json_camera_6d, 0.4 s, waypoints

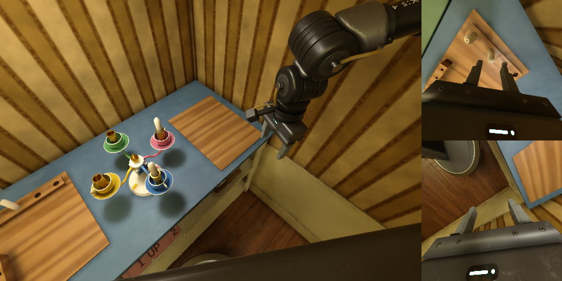R 174 11 550, 0 59 80, -39 -74 55, 70. L -731 186 647, 0 59 81, 24 -78 57, 40. Base. Camera 1530, 0 -60 -80
{"right": {"position": [0.174, 0.011, 0.550], "rotation": [-0.922, 0.311, -0.231, -0.387, -0.742, 0.547], "gripper": 0.070}, "left": {"position": [-0.731, 0.186, 0.647], "rotation": [-0.970, -0.192, 0.146, 0.241, -0.784, 0.572], "gripper": 0.040}, "base": [0.000, 0.000, 0.000]}

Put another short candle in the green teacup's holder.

{"right": {"position": [0.175, 0.011, 0.550], "rotation": [-0.922, 0.311, -0.231, -0.387, -0.742, 0.547], "gripper": 0.070}, "left": {"position": [-0.730, 0.227, 0.701], "rotation": [-0.971, -0.194, 0.140, 0.240, -0.782, 0.576], "gripper": 0.040}, "base": [0.000, 0.000, 0.000]}
